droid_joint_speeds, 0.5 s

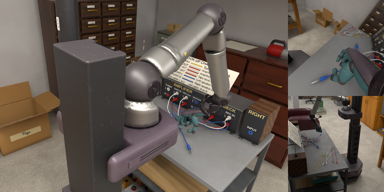R joints -2 65 -9 92 -131 -59 43, 430 65 67, -25 -4 -97, -16 99 0, 14, tips 17 27 106, 17 67 108, 6 43 74, -10 40 66, -21 39 59. Torso joints 820. Base. Camera -344 -416 697, 63 62 -46, 72 -69 6

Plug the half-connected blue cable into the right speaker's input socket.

[-0.14, 0.16, -0.05, -0.31, -0.33, -0.23, -0.19, 0.85, 0.000, 0.000, 0.000, 0.000, 0.000, 0.000, 0.000, 0.000, 0.000, 0.000, 0.000, 0.000, 0.000, 0.000, 0.000, 0.000, 0.000, 0.000, 0.000]
